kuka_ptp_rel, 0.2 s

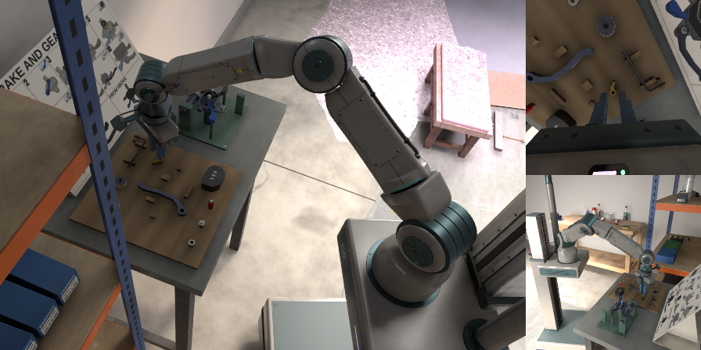R joints 51 58 38 73 143 -61 -47, 603 -320 911, 0 0 -100, 62 -78 0, 18. Torso joints 555. Base. Camera 512 424 1861, -14 -58 -80, -99 4 14

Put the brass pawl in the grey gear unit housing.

PTP_REL {A1 0.14, A2 1.23, A3 -1.00, A4 1.44, A5 -1.08, A6 3.02, A7 1.71}
GRIP(24.7)
